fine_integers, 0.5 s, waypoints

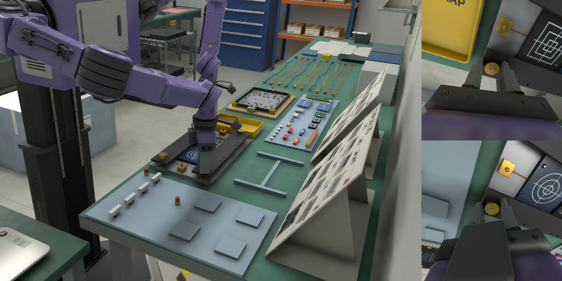R 428 32 51, 0 0 -100, -56 83 0, 35. L 290 322 49, 0 0 -100, 16 -99 1, 35. Base. Camera 846 -834 597, -38 82 -44, 90 44 4
42794,3198,5101,-9249,30009,20,3529,29017,32248,4948,31264,2531,43,3526,0,0,0

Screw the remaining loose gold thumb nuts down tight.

42783,3198,5060,-13505,28367,16,1228,28996,32184,5017,31105,4351,-60,1226,-7,-3,3
